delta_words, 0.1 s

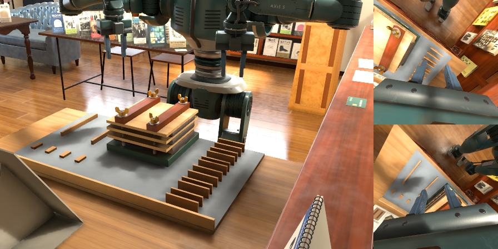R -239 339 1318, 0 100 0, 86 0 51, 44. L 144 341 1130, 0 100 0, 100 0 -6, 44. Base. Camera 603, 1 42 91, 100 -2 0

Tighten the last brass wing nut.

done
